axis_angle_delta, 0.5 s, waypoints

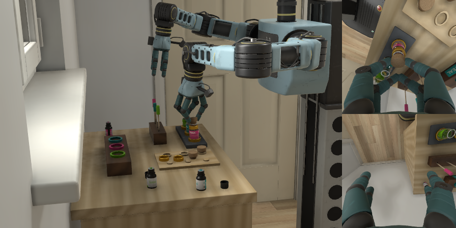R 468 -233 201, 17 -1 -99, 9 100 0, 112, tips 19 -66 131, 19 66 131, -19 66 131, -19 -66 131. L 407 64 94, 9 -18 -98, 87 50 -1, 21, tips 18 17 130, 19 -21 131, -19 -5 126, -19 5 126. Base. Camera 684 1572 522, -14 -95 -26, -99 15 -3

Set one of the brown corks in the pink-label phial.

right position: 0.0 0.0 0.0; rotation: 0.09 0.81 0.58 0.7
left position: -0.3 0.5 -0.2; rotation: -0.87 -0.50 0.00 10.4; gripper: 0.6; thumb: 0.0 -2.8 -1.4; index: 0.0 4.5 -3.0; middle: 0.0 2.7 -2.0; ring: 0.0 -2.7 -2.0
base: 0.0 0.0 0.0
